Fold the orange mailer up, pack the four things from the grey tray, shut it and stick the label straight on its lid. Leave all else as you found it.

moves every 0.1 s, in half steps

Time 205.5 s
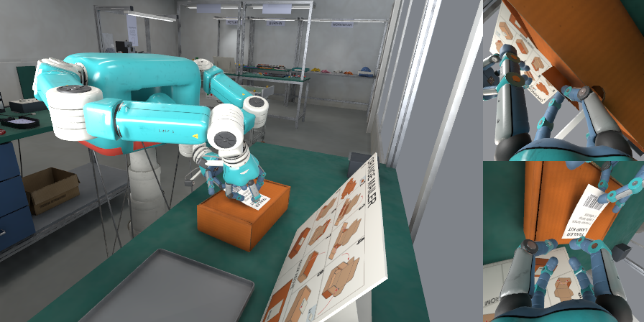C522 R509584404527587542582456538030t500478624i522500623m500522623r478500623e423534389 L500594434569534436471594518000t500504622i584500618m500496623r419500620e517557513

L488498506
hold
hold
L499496502
hold
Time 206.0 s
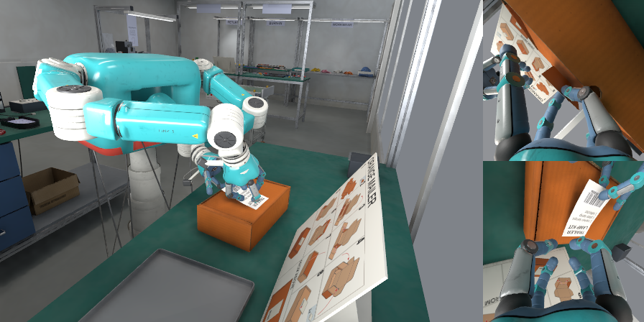C522 R509584404527587542582456538030t500478624i522500623m500522623r478500623e423534389 L499594434569534436471594518000t500504622i584500618m500496623r418500620e516557513

R501500507501502503500
R511510532504510506500
R523520562506520510500
R529526574507526512500
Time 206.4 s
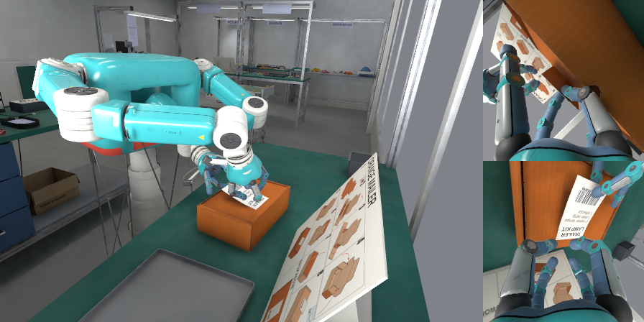C522 R512587411526587543586459530030t500478624i522500623m500522623r478500623e426536391 L499594434569534436471594518000t500504622i584500618m500496623r418500620e516557513

R528526567507526512500
R520526550505518507500
R513528533503510504500
R507526519501506503500
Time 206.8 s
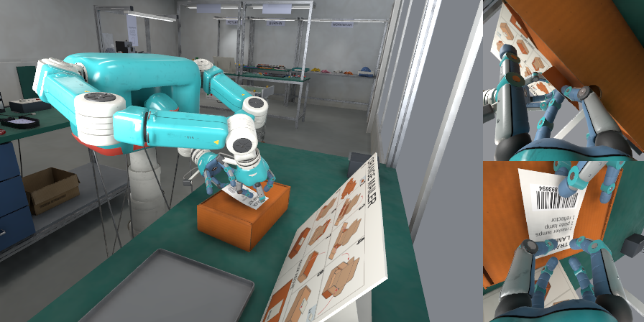C522 R517594422526587542592464516030t500478624i522500623m500522623r478500623e431539396 L499594434569534436471594518000t500504622i584500618m500496623r418500620e516557513

R504522511
R502518505
R500516504
Rt500497501
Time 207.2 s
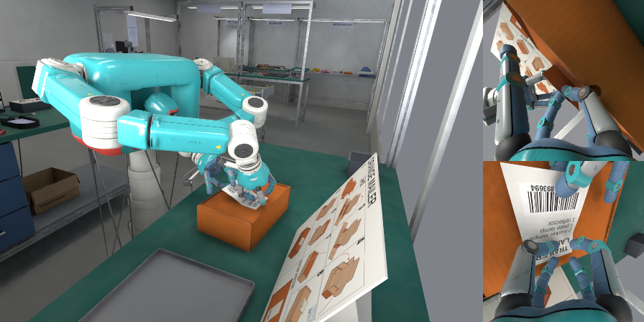C522 R518597423527587542592465514027t500482622i522500623m500522623r480500622e432541397 L499594434569533436471594518000t500505623i584500618m500496623r418500619e516557513

Rt500496501
Rt500495502r497500502
R499512502t500494502
Rt500493503r496500503
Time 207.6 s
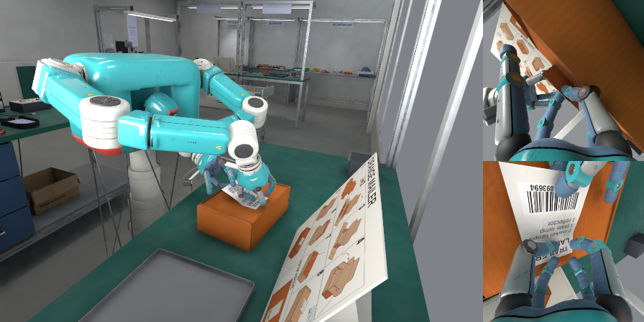C522 R518597424527587542592465514027t500482621i522500623m500522623r481500622e432541397 L499594434569533436471594518000t500505623i584500618m500496623r418500619e516557513

Rr495500503 Lt500489493m500518487r498500499
R496514503t500492503 Lt500496498m500507496r499500500
R496516503t500492504r494500503e500504500 Lt500501500m500499500
Rt500491504r493500503e502502501 Lt500502500m500498500
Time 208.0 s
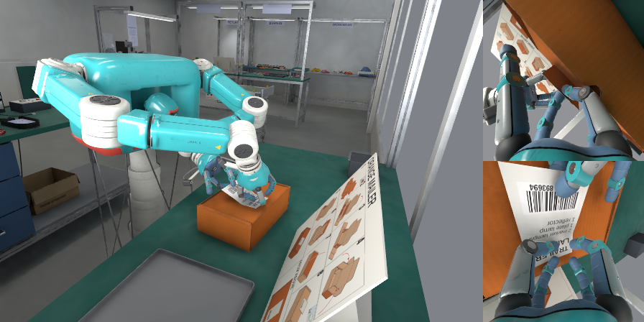C522 R518597424527587542592464514027t500481621i522500623m500522623r481500622e432541397 L499594434569534436471594518000t500506623i584500618m500496623r418500619e516557513

Rt500490504r492500503 Lt500503500m500497500r501500500
Rr491500503 Lt500504500m500496500r501500501
Rt500489504 Lt500513499i506500496m500487500r493500495
Rt500488504r490500503 Lt500514499i505500496r489500493
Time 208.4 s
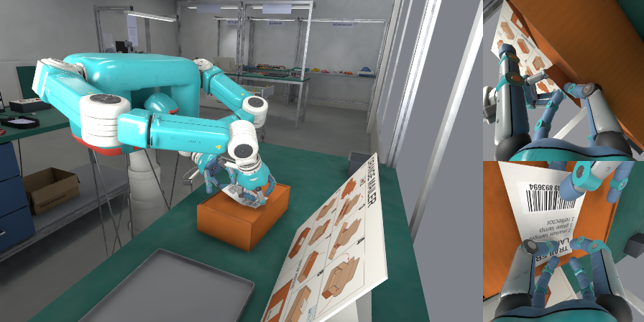C522 R518597424527587542592464514027t500481622i522500623m500522623r481500622e432540397 L499593434570533436471594517011t500512623i586500617m500489622r415500618e516557513

L497502501t500514499i509500493r492500494
R497518501t500487504r489500503 Lt500512500m500495501r492500493
Rt500486505r488500504 Lt500511501i506500495r494500495
Lt500511501
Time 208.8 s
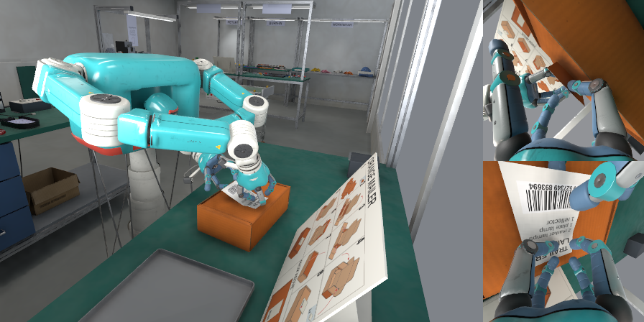C522 R518597424527587542592464514027t500481622i522500623m500522623r481500622e432540397 L499592434569534436471594517022t500518621i592500613m500482623r407500611e517556513

Rt500485505r487500504 L494514504i503500497
Rt500485505r487500504 L494514504t500510502r499500499
Rt500484505r486500504
L493514501t500510503
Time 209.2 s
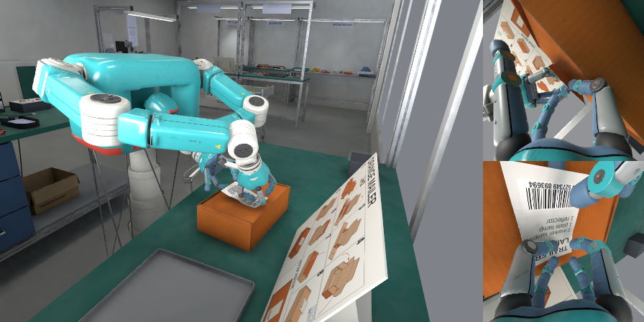C522 R518596424527587542592464514028t500480622i522500623m500522623r480500623e432540397 L499592435569534436471594518025t500520621i591500613m500482623r404500609e517556513

Rt500484505r486500504
Rt500483505r486500504 L491510500t500509503
Rr486500504 L491510500
Rr486500504 L486510502
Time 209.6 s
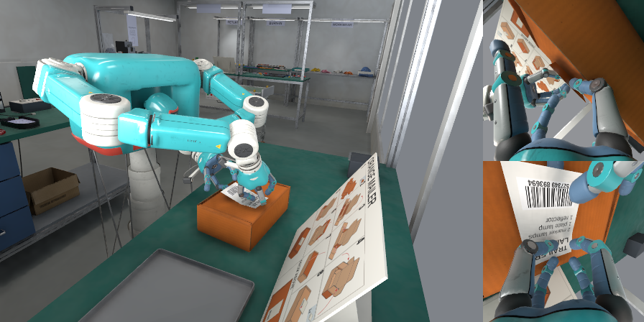C522 R518596424527587542592464514029t500480623i522500623m500522623r479500623e432540397 L499593435569534436471594518027t500522623i591500613m500482623r404500609e517557513

R496520500r485500503 L482510505t500507502
Rt500483504 L477508507t500506502
L472508509t500505502e487506489
Rr486500504 L468506511t500504501
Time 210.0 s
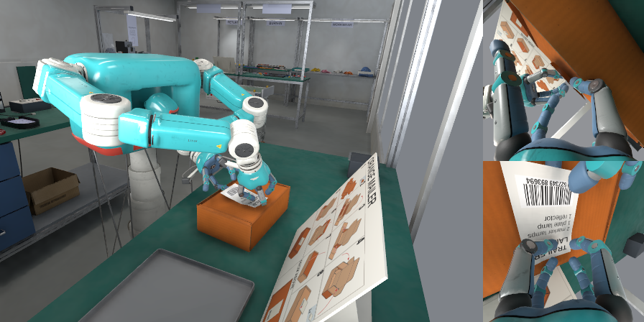C522 R518596424527587542592464514031t500478623i522500623m500522623r477500623e432540397 L497593437570533437472594518027t500522625i591500613m500482623r404500609e516557513

L463504513t500503500
Rt500486504 L466502510
Rt500488503r490500503 L470502508t500502500
Rt500489503 L480502510t500503500
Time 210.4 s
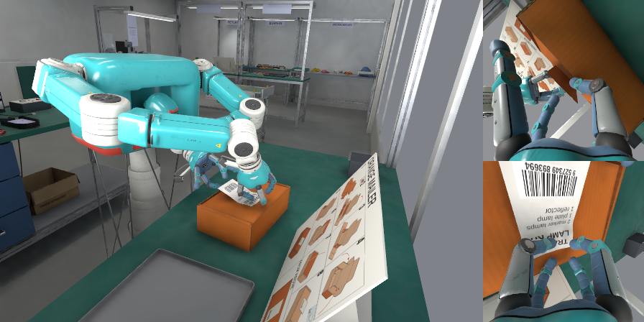C522 R518596424527586542592464514032t500476623i522500623m500522623r476500624e432540397 L491594439569533436471594518027t500522624i591500613m500482623r404500609e514559512

Rr491500503 L481502511t500502500
Rt500490503 Lt500499500
Rt500491503r492500503 L497500501t500496499
Rt500492503 Lt500495499
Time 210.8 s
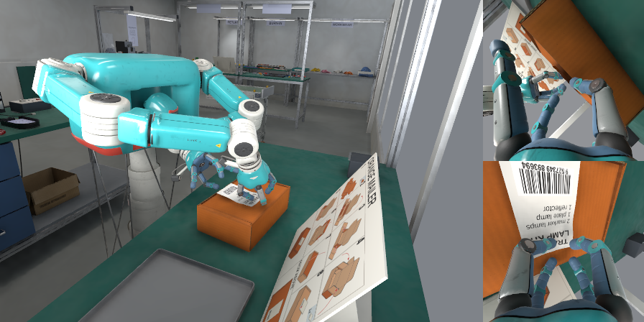C522 R518596424527586542592464514032t500476623i522500623m500522623r476500624e432540397 L489594441569533436471594518026t500521624i591500613m500482623r404500609e513560511

Rr493500503
Rt500493503
Rr494500502
Rt500494503 L504500497
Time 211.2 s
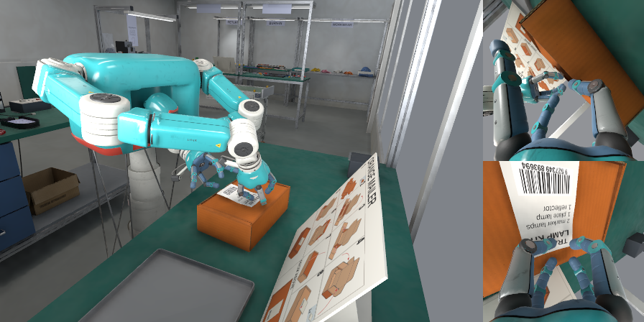C522 R518596424527586542592464514032t500476624i522500623m500522623r476500624e432540397 L489594441569533436471594518024t500519623i591500613m500482623r404500609e513560511

Rr495500502 L504502495
Rt500495502
Rr496500502
Rt500495502
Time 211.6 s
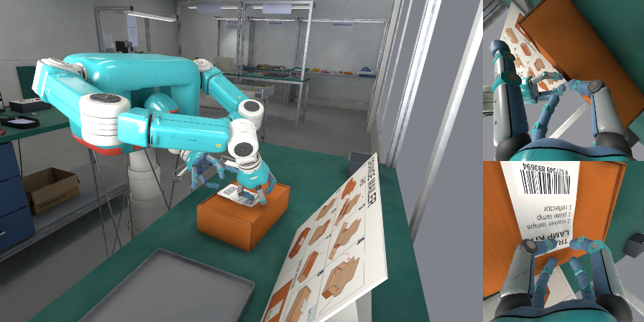C522 R518596424527587542592464514031t500477624i522500623m500522623r476500624e432540397 L489594440569533436471594518024t500519623i591500613m500482623r404500609e513560511

Rr496500501
Rt500495502r496500501
R496520498t500489501i506500500m500506500r490500501 L499496502
R497510501t500487501r489500501 L491492509
R496496503t500486501r488500501 L483488516
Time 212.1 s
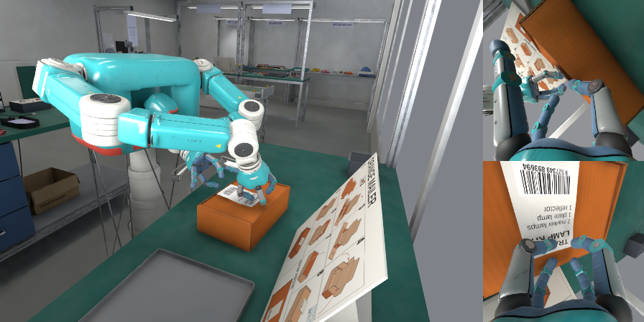C522 R518596424527587542592465514035t500477622i525500623m500525623r476500623e432540397 L488594441569533436471594518024t500519623i591500613m500482623r404500609e513560511

R490480506t500487502r488500501 L474484523e493498492
R480472515t500491501r491500501 L474484523e492496489
R461472526t500501500r501500500 L484490515
R448486535t500506499r506500499
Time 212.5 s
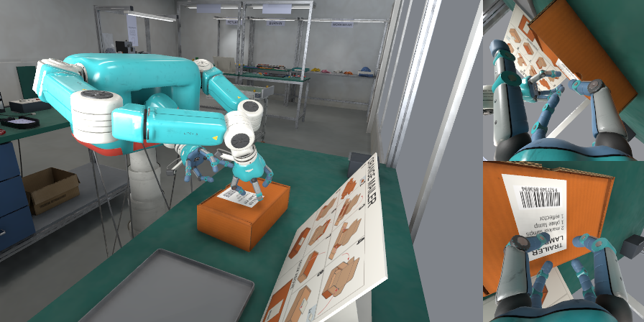C522 R513592427526587542592465515050t500465624i527500623m500528623r465500624e428537393 L484591445569533436471594518024t500519623i591500613m500482623r404500609e512560510

R450504531t500507499
R463516522
R481522511t500503500r502500500
R496524505
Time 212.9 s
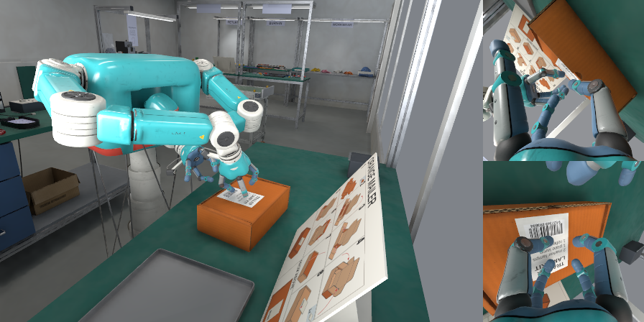C522 R506594432527587542592465515043t500471623i527500623m500528623r471500623e423538389 L484591445569533436471594518024t500519623i591500613m500482623r404500609e512560510

R499520502r501500500
R499514502
hold
Rt500497501r498500501
hold
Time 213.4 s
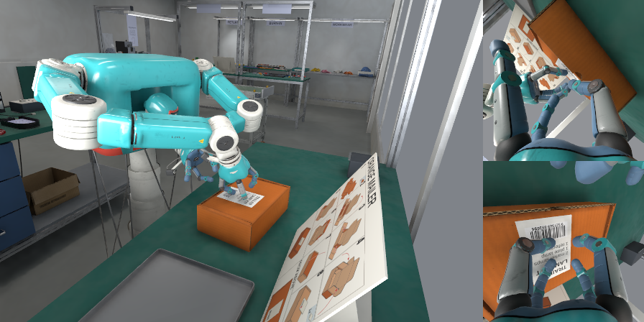C522 R506596432527587542592465514040t500475622i527500623m500528623r474500622e423539389 L484591445569533436471594518024t500519623i591500613m500482623r404500609e512560510

hold
Rt500496502r497500502
Rt500495502r496500502
L499498502
Rt500494502
Rr495500502 L499498502
hold
Rt500493502r494500502
hold
R499514502t500492503r493500503
R497514501
R497516501t500491503
Rr492500503
hold
Rt500490503r491500503
hold
Rt500489503r490500503
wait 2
Rt500488502r489500502
hold
Rt500487503r488500503
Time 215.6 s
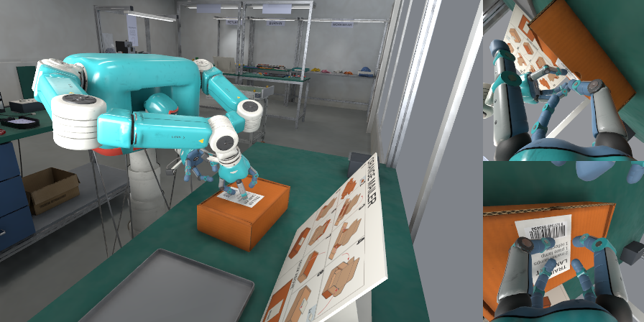C522 R506596432527587542592464514041t500474622i527500623m500528623r474500623e423539389 L483591446569533436471594518024t500519623i591500613m500482623r404500609e511560510

Rr488500503
hold
Rt500487503r487500503
Rt500486503
hold
Rr486500503
hold
R496506498e500498500
R495492497r486500503e499490497
R494478495t500488503r487500503e494488495 L498498499
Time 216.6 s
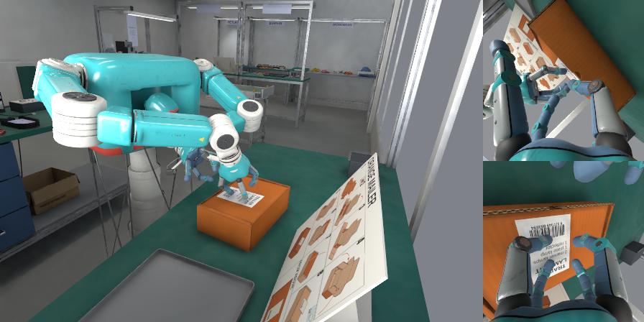C522 R506595432527587542592465515048t500466624i527500623m500528623r468500624e423538389 L484591446569533436471594518024t500519623i591500613m500482623r404500609e511560510

R493462492t500494501r494500501e493482492
R485444484t500511498i493500498m500492498r513500497e483472485
R475436473t500521494i484500494m500483494r527500491e473466478
R457440455t500509498i501500500m500501500r508500498e455468469
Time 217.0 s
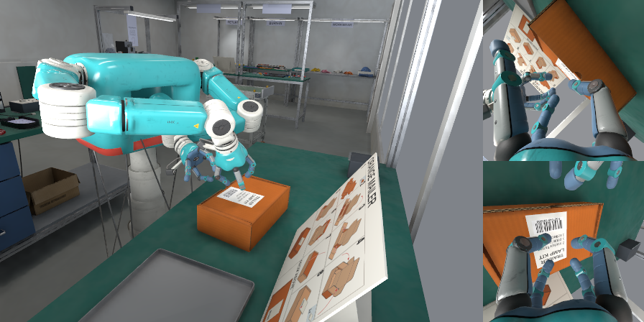C522 R502585428527587542592465514037t500471623i521500621m500521621r473500623e419532386 L483591445569533436471594518024t500519623i591500613m500482623r404500609e511560510

R441454438t500501500i506500502e433478464
R434462430e426482465
R433468432e428482470
R455480456
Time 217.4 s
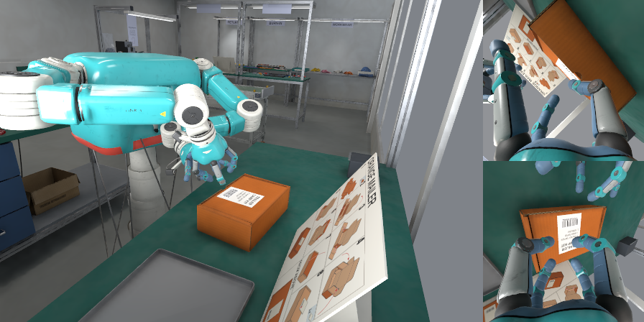C522 R489576414527587542592464514041t500472623i527500623m500527623r473500623e403527378 L483591445569533436471594518024t500519623i591500613m500482623r404500609e511560510

R484490483
R498498499
hold
hold
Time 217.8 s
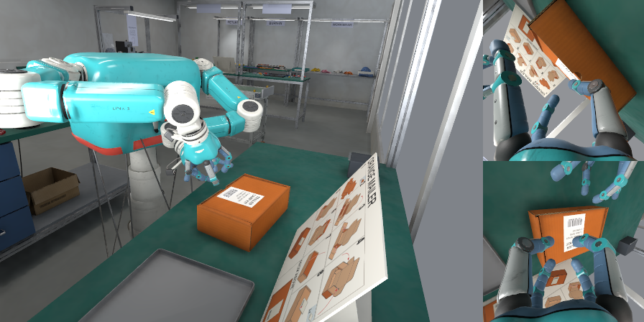C522 R487575411526587542592465515041t500472623i527500623m500527623r472500623e401527377 L483591445569533436471594518024t500519623i591500613m500482623r404500609e511560510

B493500500
B478500500
B465500500
B456500500
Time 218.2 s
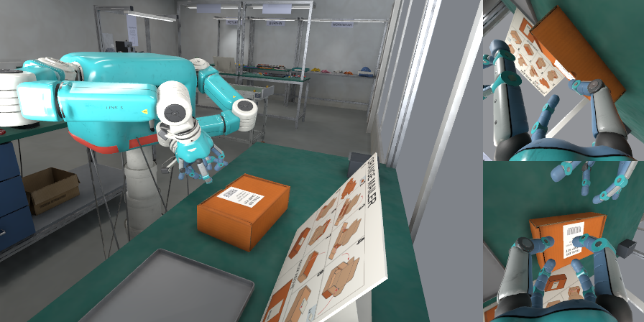C522 R480576417526587543592465515041t500472623i527500623m500527623r472500623e394527383 L477591451569534436471594518024t500519623i591500613m500482623r404500609e504560515

B455500500
B462500500
B475500500
hold
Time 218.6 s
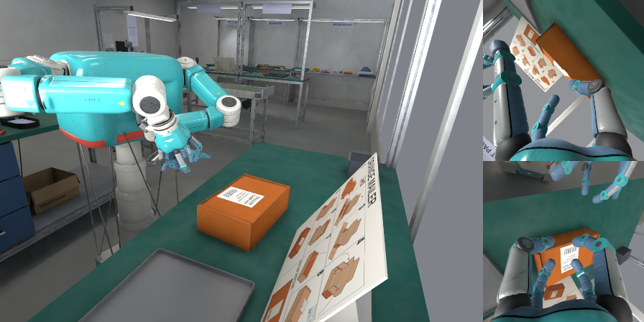C522 R467575426527587542592465515041t500472623i527500623m500527623r472500623e382527392 L464591460569533436471594517024t500519623i591500613m500482623r404500609e492560525

hold
hold
hold
hold
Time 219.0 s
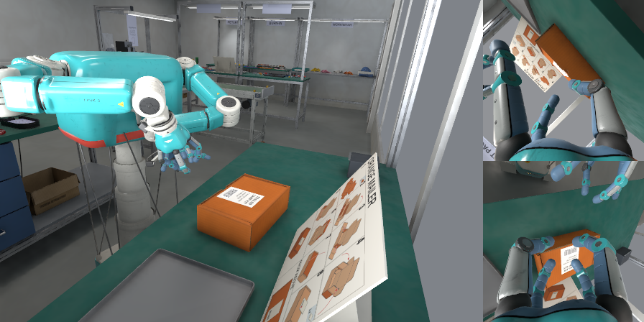C522 R467576427526587542592465514041t500472623i527500623m500527623r472500623e381527393 L464591461569534436471594518024t500519623i591500613m500482623r404500609e491560525

hold
hold
hold
hold
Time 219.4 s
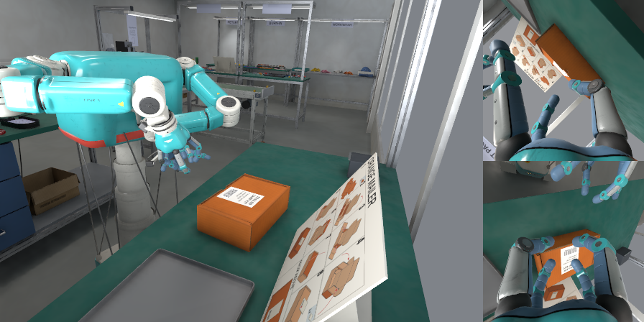C522 R467576427526587542592465515041t500472623i527500623m500527623r472500623e381527393 L463591461569533436471594518024t500519623i591500613m500482623r404500609e491560525

R538514509
R577530519
R591538524
R589536523
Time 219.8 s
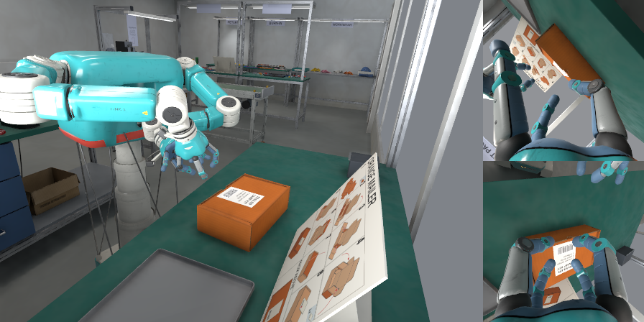C522 R480582430526587543593465515041t500472623i527500623m500527623r472500623e395531398 L464591461569534436471594518024t500519623i591500613m500482623r404500609e491560525

R585534521
R579534520
R561536516
R540536510499498497500
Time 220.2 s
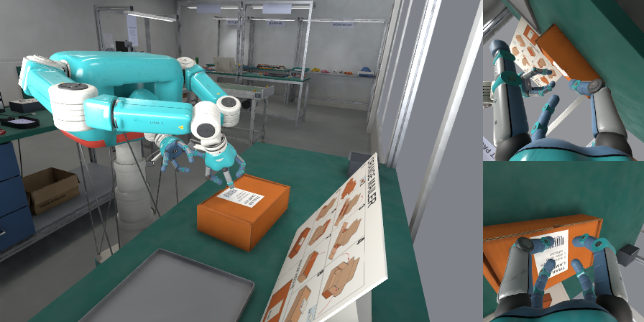C522 R496589434526587543593465515041t500472623i527500623m500527623r472500623e411537411 L464591461569534436471594518024t500519623i591500613m500482623r404500609e491560525

R519532507
R508526506
R503520504500502500500
R502512501
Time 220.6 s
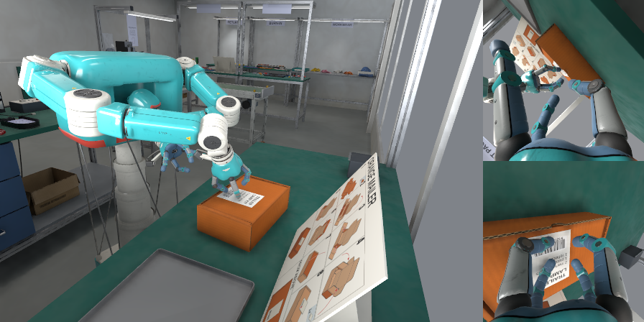C522 R500596435526586543592464515041t500473623i527500623m500527623r473500623e415541416 L463591461569533436471594518024t500519623i591500613m500482623r404500609e491560525

R499510502
hold
R499508502
Rt500498501
Rt500497501r498500501
R499510502
R499512502
R499514502
Rt500496502r497500502
hold
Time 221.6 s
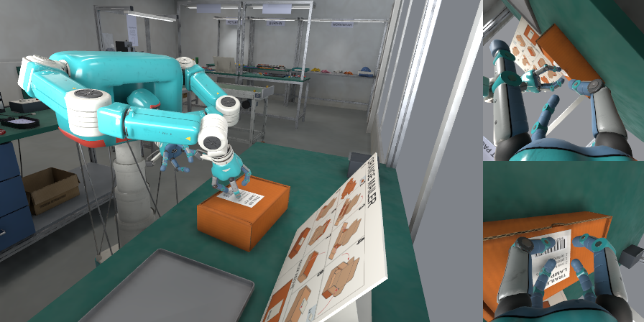C522 R500596435526587542592464515040t500474623i527500623m500527623r474500623e415541416 L463591461569533436471594518024t500519623i591500613m500482623r404500609e491560525

hold
Rt500495502r496500502
hold
Rr495500502
Rt500494502
hold
Rr494500502
hold
Rt500493502
hold
Rr493500502
hold
Rt500492503r493500503
Rr492500503
R499512502
R497500501e502494496
R496484498t500491502r491500502
